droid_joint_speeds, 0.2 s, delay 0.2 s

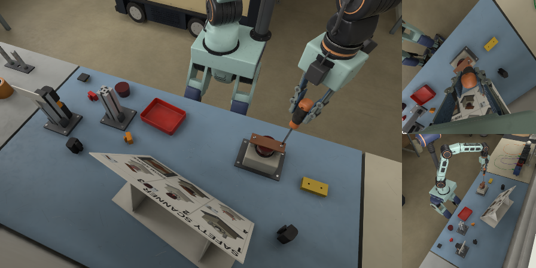R joints -39 18 5 85 -2 77 73, 395 333 1105, 0 0 -100, 49 87 0, 31. Torso joints 324. Base. Camera 828 237 1573, -49 -20 -84, -37 93 0

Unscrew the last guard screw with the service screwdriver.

[-0.21, 0.03, -0.30, -0.04, 0.10, 0.02, 1.97, 1.00, 0.000, 0.000, 0.000, 0.00]
